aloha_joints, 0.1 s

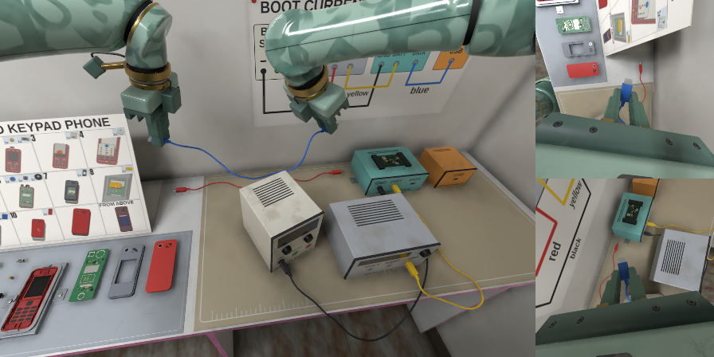R joints 121 16 -117 85 124 -111 158, 570 -170 1090, 28 -46 -84, -85 -52 1, 16. L joints 118 21 -115 73 -108 104 -92, 577 177 1075, 4 17 -98, 96 -27 -1, 16. Torso joints 341. Base. Head -5 46. Camera 146 -7 1378, 69 -6 -72, -9 -100 0
[2.051, 0.362, -1.999, 1.269, -1.880, 1.817, -1.599, 0.14, 2.108, 0.280, -2.040, 1.485, 2.156, -1.934, 2.757, 0.14, 0.341, 0.000, 0.000, 0.000, -0.089, 0.801]

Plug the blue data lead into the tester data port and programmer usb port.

[2.128, 0.346, -1.999, 1.258, -1.852, 1.877, -1.699, 0.00, 2.163, 0.243, -1.979, 1.519, 2.185, -1.952, 2.683, 0.00, 0.341, 0.000, 0.000, 0.000, -0.091, 0.802]
